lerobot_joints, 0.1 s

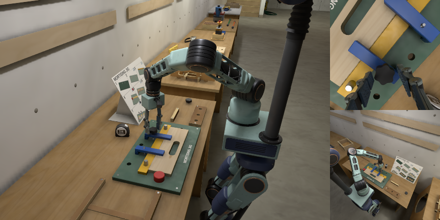R joints -60 56 -72 119 66 60 169, 444 43 927, 0 0 -100, 59 81 0, 54. Torso joints 401. Base. Camera 92 1099 1615, 24 -85 -47, -96 -28 2
{"j1.pos": -60.5, "j2.pos": 56.2, "j3.pos": -72.2, "j4.pos": 119.5, "j5.pos": 65.7, "j6.pos": 60.2, "j7.pos": 169.1, "grip.pos": 39, "t1.pos": 401.1, "forward.pos": 0.0, "left.pos": 0.0, "turn_left.pos": 0.0}

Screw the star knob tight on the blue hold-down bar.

{"j1.pos": -59.5, "j2.pos": 54.1, "j3.pos": -70.4, "j4.pos": 119.5, "j5.pos": 63.8, "j6.pos": 58.3, "j7.pos": 152.9, "grip.pos": 39, "t1.pos": 400.8, "forward.pos": -0.2, "left.pos": 0.0, "turn_left.pos": 0.0}
